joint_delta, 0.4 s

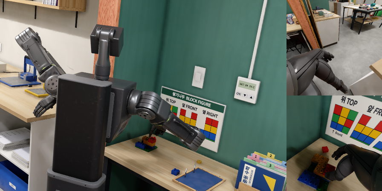R joints 44 41 -59 105 25 -67 87, 570 -136 90, 14 36 -92, 93 -36 0, 46, tips 13 9 104, 20 68 106, 6 68 105, -8 34 50, -18 34 46. L joints -24 130 -4 144 -99 81 51, 289 415 196, 42 40 -82, 85 -48 21, 81, tips 13 10 103, 18 -89 104, 3 -89 105, -11 -90 102, -24 -88 86. Torso joints 704. Base. Camera -1241 -542 790, 93 26 -25, 29 -95 12

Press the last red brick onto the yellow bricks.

R566361500338425391618501t499500500i500501500m500501500r500499504l500500502 L502500499501501500499500 B500500500
